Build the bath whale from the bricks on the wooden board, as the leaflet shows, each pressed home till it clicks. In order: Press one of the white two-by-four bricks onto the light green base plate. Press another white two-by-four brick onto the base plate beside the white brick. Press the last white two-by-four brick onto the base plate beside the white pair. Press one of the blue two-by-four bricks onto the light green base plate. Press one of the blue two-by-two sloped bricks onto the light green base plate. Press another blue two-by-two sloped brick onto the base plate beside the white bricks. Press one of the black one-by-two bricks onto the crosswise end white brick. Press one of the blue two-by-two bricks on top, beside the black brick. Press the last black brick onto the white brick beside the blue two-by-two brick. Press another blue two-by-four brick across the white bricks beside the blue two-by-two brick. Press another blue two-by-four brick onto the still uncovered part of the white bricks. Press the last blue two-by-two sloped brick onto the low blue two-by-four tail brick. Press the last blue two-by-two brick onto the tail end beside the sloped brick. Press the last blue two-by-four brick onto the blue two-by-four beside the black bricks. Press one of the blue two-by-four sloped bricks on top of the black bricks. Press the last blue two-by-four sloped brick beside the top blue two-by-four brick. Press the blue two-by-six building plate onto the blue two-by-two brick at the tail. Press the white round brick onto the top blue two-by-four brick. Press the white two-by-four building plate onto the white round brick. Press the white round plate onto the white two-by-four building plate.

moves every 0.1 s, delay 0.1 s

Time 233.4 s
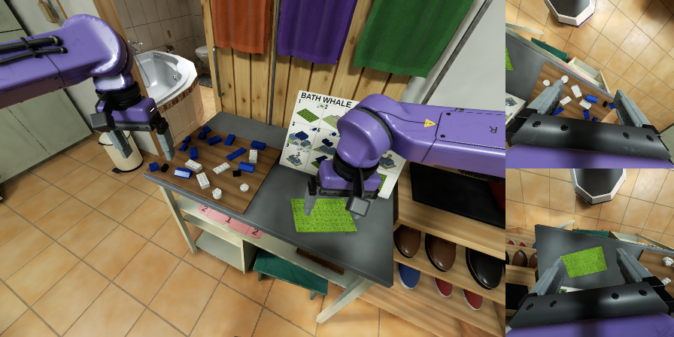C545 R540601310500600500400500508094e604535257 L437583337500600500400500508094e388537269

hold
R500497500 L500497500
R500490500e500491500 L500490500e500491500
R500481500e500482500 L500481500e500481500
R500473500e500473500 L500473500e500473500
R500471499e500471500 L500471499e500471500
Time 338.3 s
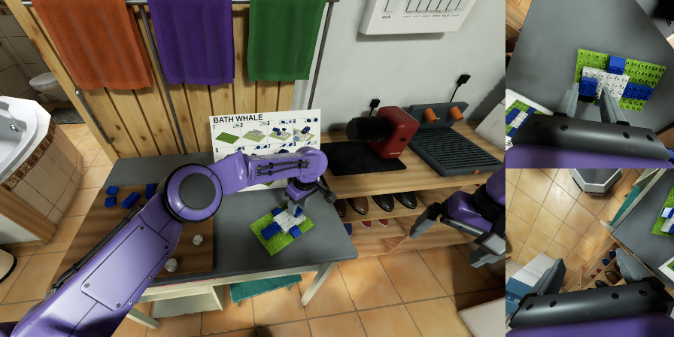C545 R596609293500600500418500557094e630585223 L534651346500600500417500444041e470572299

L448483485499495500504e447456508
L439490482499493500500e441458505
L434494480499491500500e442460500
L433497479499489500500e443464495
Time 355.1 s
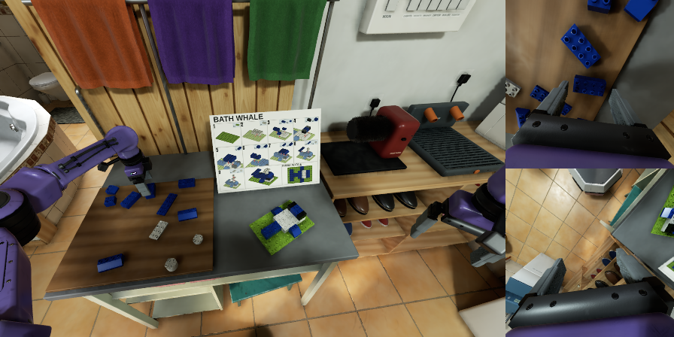C545 R596609293500600500418500557094e631585223 L397653374500600500472500596077e389581292

L501518500
L500516500
L500513500
hold
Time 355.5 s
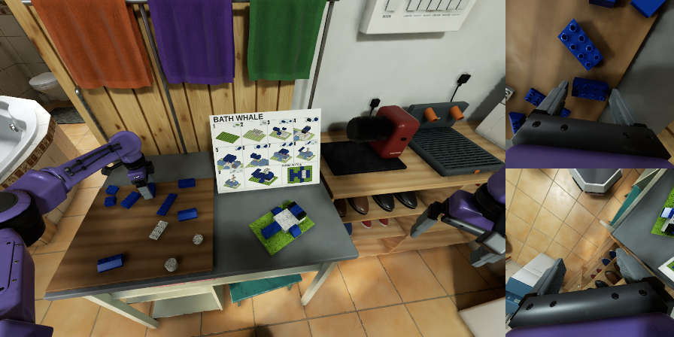C545 R596609293500600500418500557094e631585223 L397659374500600500471500596077e390583293

hold
hold
L500500500500500500460
L500500500500500500460
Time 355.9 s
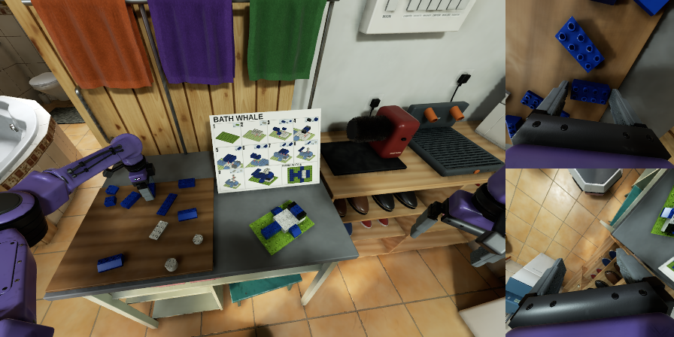C545 R596609293500600500418500557094e631585223 L397660374500600500471500596077e390583293

L500500500500500500460
L500500500500500500490
L500500500500500500490
L500500500500500500490
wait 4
L500492500
L501482500
L505472499
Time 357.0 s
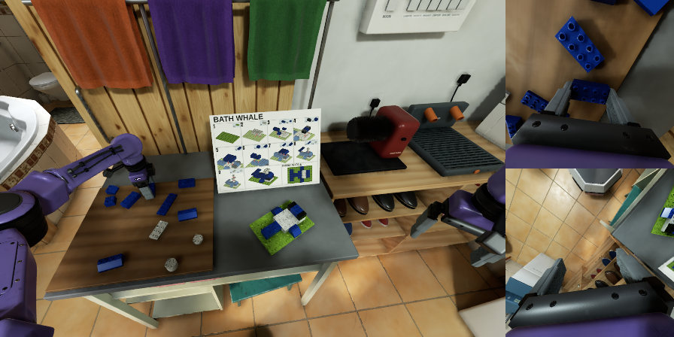C545 R596609293500600500418500557094e631585223 L397660374500600500471500596063e390583293

L511468497
L525471493e494489495
L540476490500499500500
L554484488500498500500
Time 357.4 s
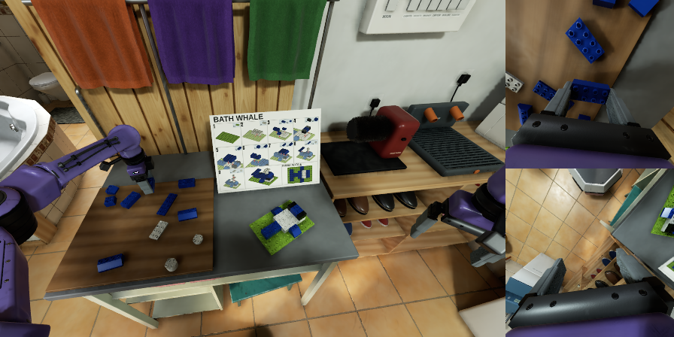C545 R596609293500600500418500557094e631585223 L400650373500600500471500596063e388579292

L562489486500497500500
L566493485499497500500
L567494484499497500500e512493509
L567496484499496499500
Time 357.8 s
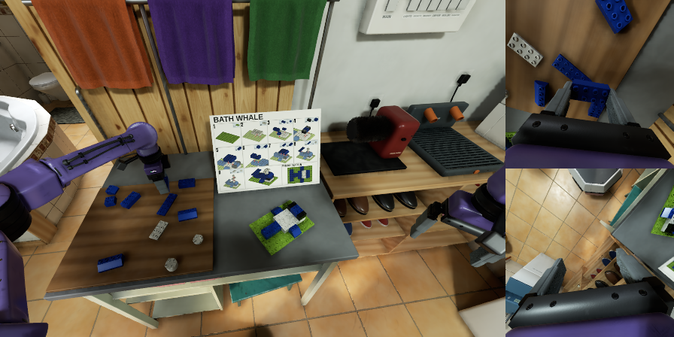C545 R596609293500600500418500557094e631585223 L422646368499600500468499595063e390574293

L567496484500495499500
L567496484500494499500
L567496484500494500500e526490516
L568496484500494500500e528492516
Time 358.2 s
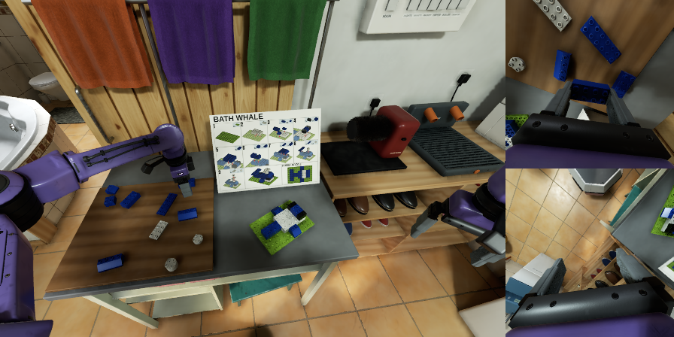C545 R596609293500600500418500557094e631585223 L441644363500600500463500593063e394572295

L567496484500494500500e531495517
L567496484500494500500
L567496485500494499500
L567496485500494499500
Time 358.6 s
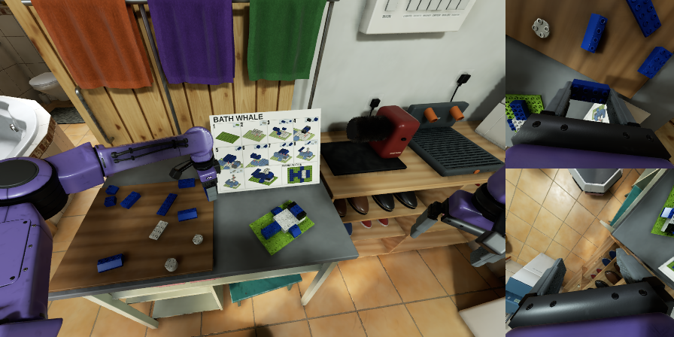C545 R596609293500600500418500557094e631585223 L463643358499600500457500590063e404570301

L567496484500494499500e543495514
L567496484500495500500e546496512
L567496484500495500500e548498510
L567496484500495500500e552498508
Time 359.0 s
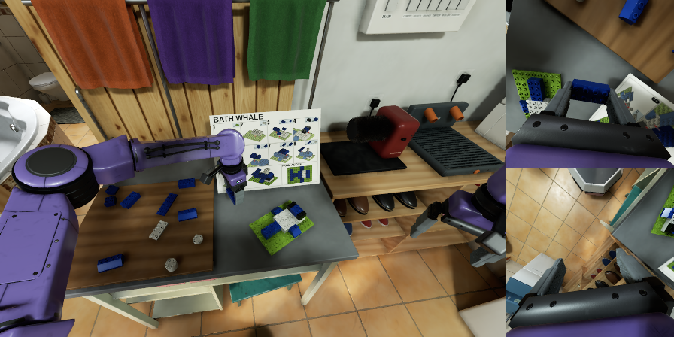C545 R596609293500600500418500557094e630585223 L484642353500600500451500587063e418568305

L567496485500495499500e552499505
L568497484500496499500e555501502
L567498485e555505499
L563503485500498500500
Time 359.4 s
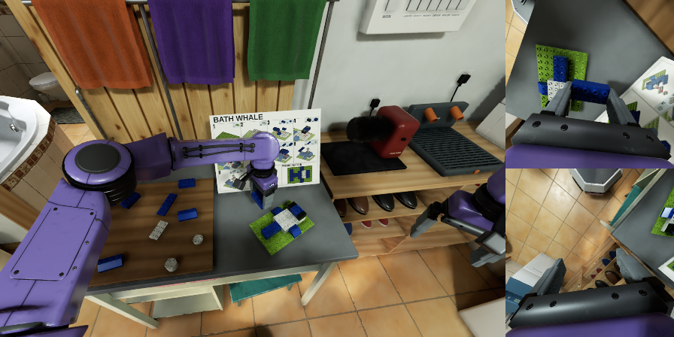C545 R596609293500600500418500557094e631585223 L509641347500600499446500584063e440567307

L556508487501498500500
L542515490
L527520494501499499500
L513520497
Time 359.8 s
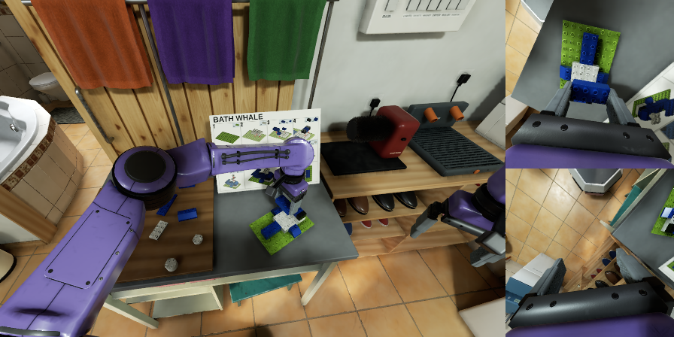C545 R596609293500600500418500557094e630585223 L526643343499600500444500583063e453570306

L505517499
L501511500
L500508500
hold
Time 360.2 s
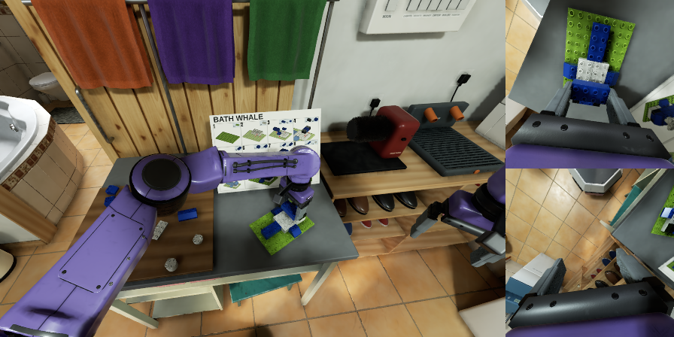C545 R596609293500600500418500557094e631585223 L529649342500600500444500583063e457573305

hold
L499500500
hold
hold
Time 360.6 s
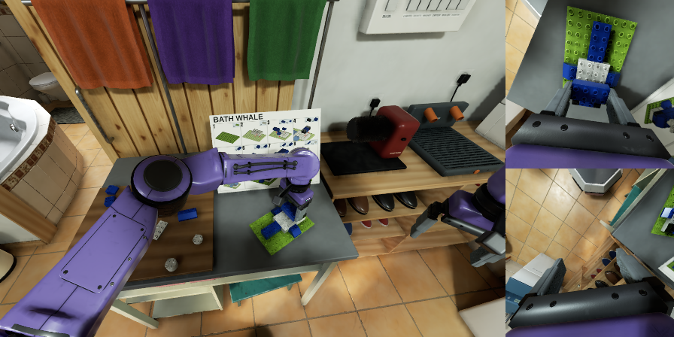C545 R596609293500600500418500557094e630585223 L529650342500600500444500583063e457574305

hold
L499502500
L499505500
L499508500
L499510500e500508501
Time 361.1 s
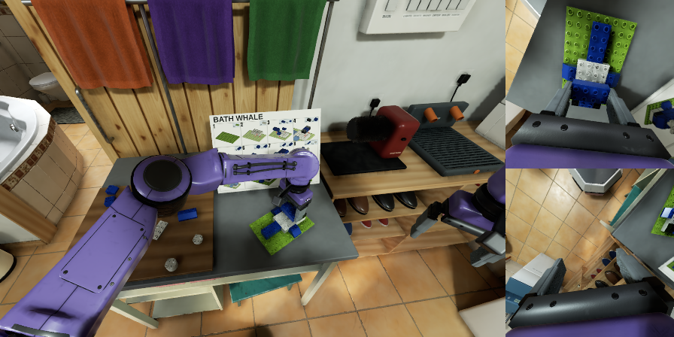C545 R596609293500600500418500557094e630585223 L529651342500600500444500583063e457574305

L500511500e500510501
L501511501
L501510501
L502508500
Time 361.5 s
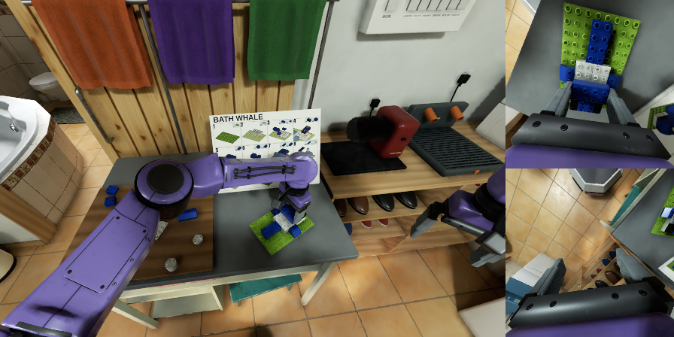C545 R596609293500600500418500557094e631585223 L529654343500600500444500583063e457577305

L501509500
L500511500
L499514500
L499517500
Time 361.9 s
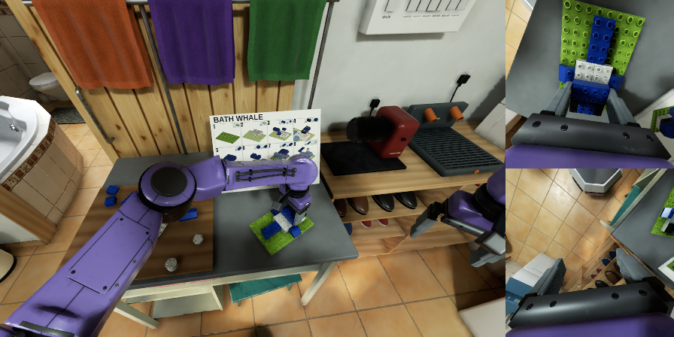C545 R596609293500600500418500557094e631585224 L529656343500600500444500583063e458578306

L499511500
L499502500
L499500500
hold
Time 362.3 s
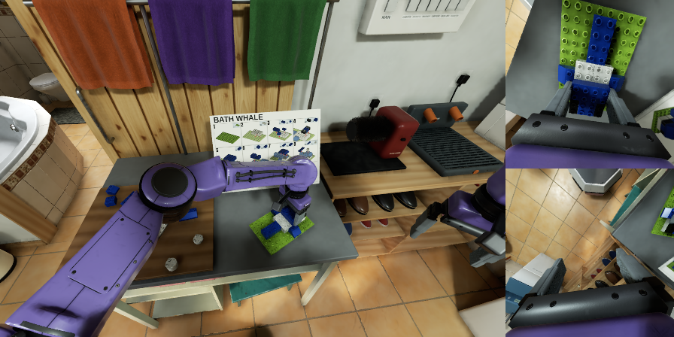C545 R596609293500600500418500557094e631585224 L529657343500600501444500583063e458578306

hold
hold
L499500500499500500510
hold
L500500500
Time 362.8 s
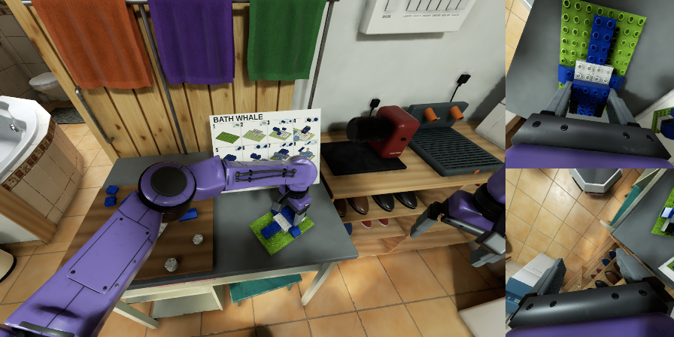C545 R596609293500600500418500557094e630585223 L529657343500600500444500583073e458578305

hold
L500495499
L500486499
L496477500
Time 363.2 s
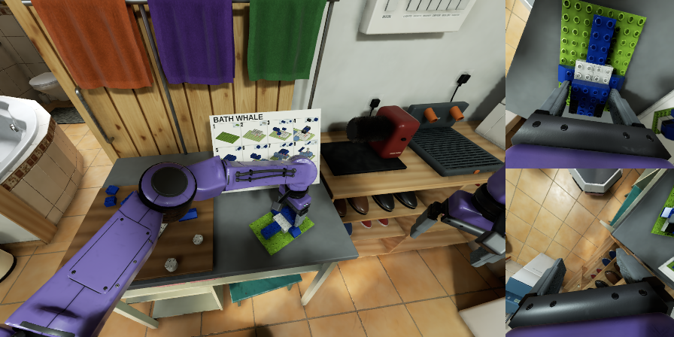C545 R596609293500600500418500557094e630585223 L529657343500600500444500583073e458578305

L489472502500501500500e487484503
L476473504500502500500e473483505
L460478505500503500500e459484507
L446484507500505500504e446484506
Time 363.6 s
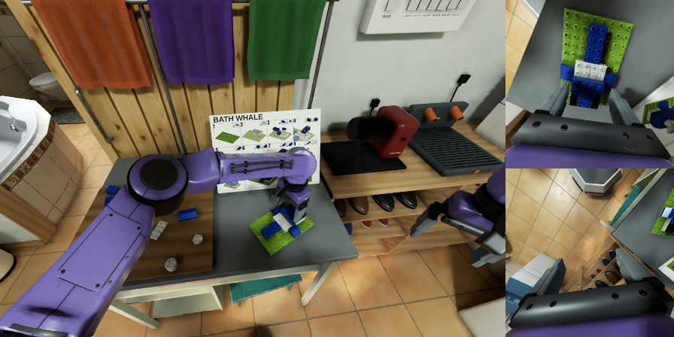C545 R596609293500600500418500557094e630585223 L526649343500600500445500583073e454573306

L436491508500507500500e441487504
L432496508500509500500e439492501
L430498508499510501500e439497497
L430499508499512501500
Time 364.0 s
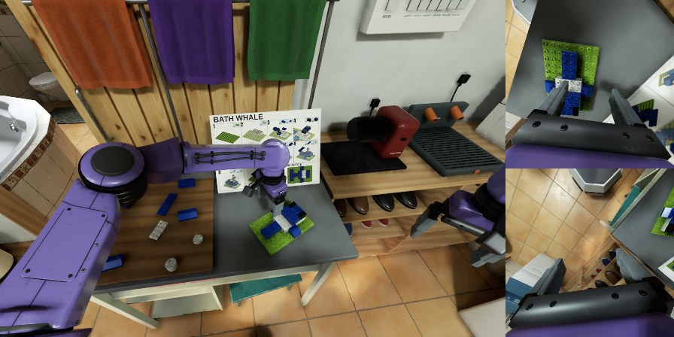C545 R596609293500600500418500557094e631585223 L508644346501600501450500587077e436568308

L429499509499514501500
L429500509500516500500e444503487
L429500509500517500500e446505484
L430500508500518500500e448507481
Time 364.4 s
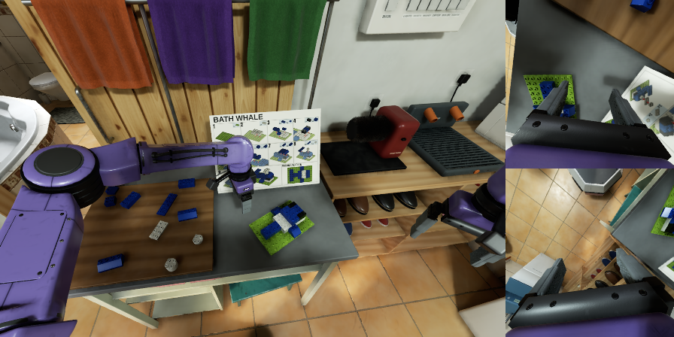C545 R596609293500600500418500557094e630585223 L485644349500600500464500593077e416568305

L430499508500518501500e452508479
L430499508500518501500e456509478
L430499509500518501500e460508477
L430500509499519501500e463509476
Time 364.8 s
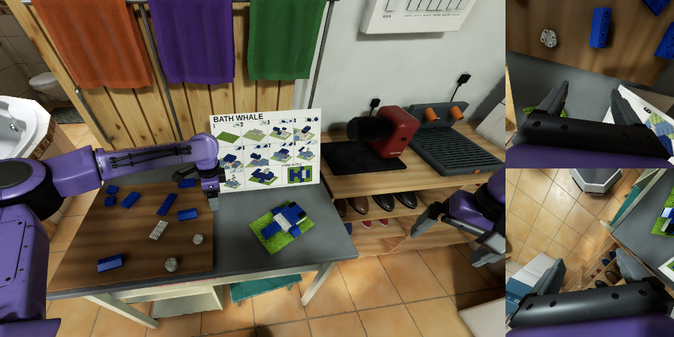C545 R596609293500600500418500557094e631585223 L459643352500600501486500599077e396571297

L431499509499519500500e466508475
L431499509500518500500e469508475
L431499509500518500500e473509477
L430499508500517501500e475509476
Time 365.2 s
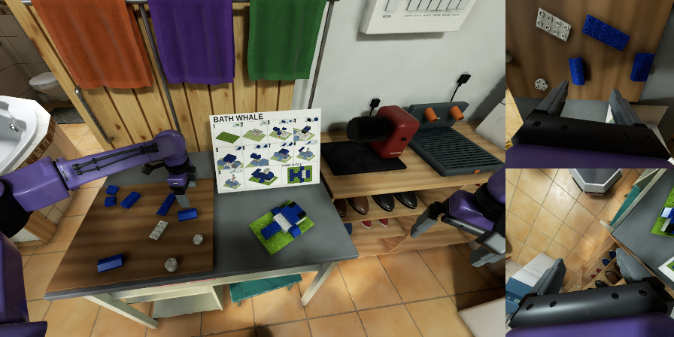C545 R596609293500600500418500557094e631585223 L440643355501600500505500600077e388573291

L430499508500516501500
L430499508500514501500
L430499509500513500500
L431500509500511500500
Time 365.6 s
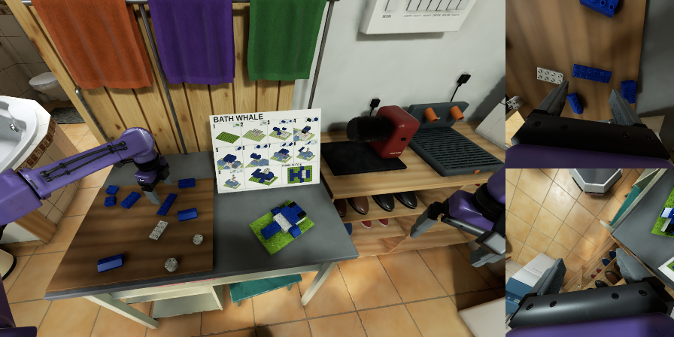C545 R596609293500600500418500557094e631585223 L417643358500600500523500597077e380576283

L431502509500509500500
L435505508500507501500e494509492
L441511507500505501500e497511496
L456518505500504501500e500510500
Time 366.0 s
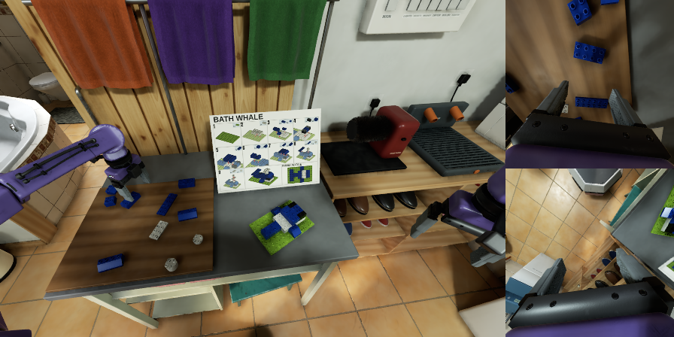C545 R596609293500600500418500557094e631585223 L395643361501600500534500594077e377577280

L472524503
L487524502
L496518501501500500500
L499510501
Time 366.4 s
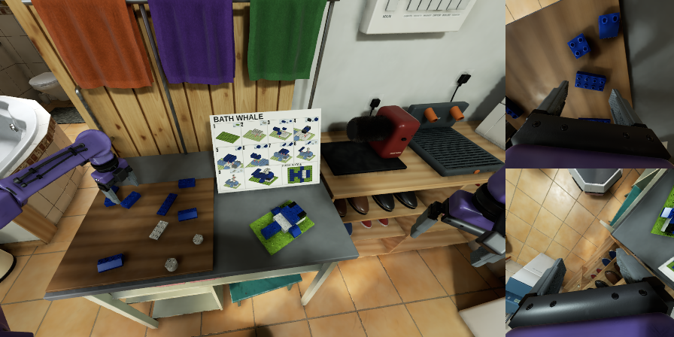C545 R596609293500600500418500557094e631585223 L383650362500600499537501593077e378580280

hold
L500501500
hold
hold
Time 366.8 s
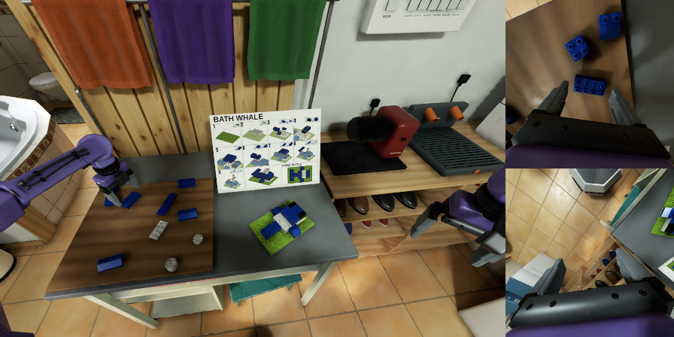C545 R596609293500600500418500557094e631585223 L382653363500600500537500593077e378581281

L500500500
L500501500
L500505500
L500510500
L500515500
L500517500
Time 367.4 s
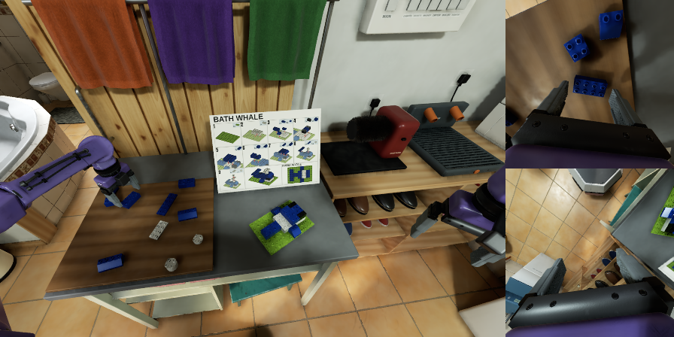C545 R596609293500600500418500557094e631585223 L382655363500600500537500593077e378582281

L501516499
L500513499
hold
hold
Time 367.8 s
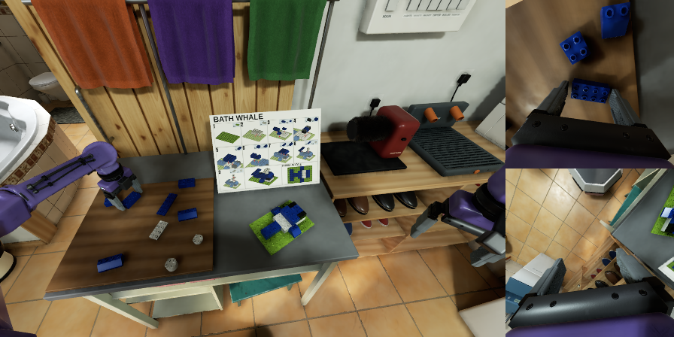C545 R596609293500600500418500557094e631585223 L383660363500600500537500593077e378583281

L500501500
L500500500500500500460
L500500500500500500460
L500500500500500500460
